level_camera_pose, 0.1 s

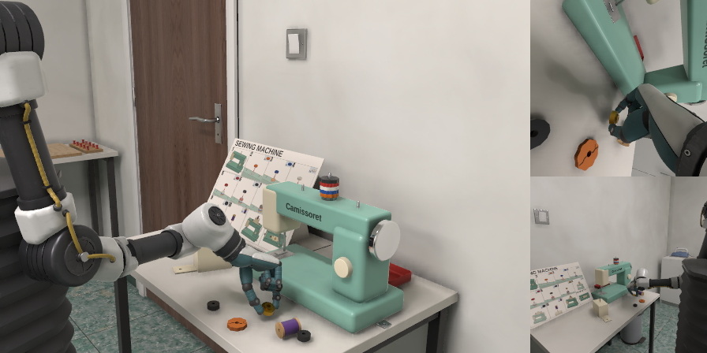R 9 528 981, 26 90 -35, 81 0 58, 14, tips 15 25 124, 15 65 126, 7 45 63, -10 42 57, -22 42 51. Base. Camera 559, 0 24 97, 100 -1 0
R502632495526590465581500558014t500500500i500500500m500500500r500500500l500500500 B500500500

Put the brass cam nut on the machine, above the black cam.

R502632497517595475583499556000t501509499i502490498r500502499l501499500
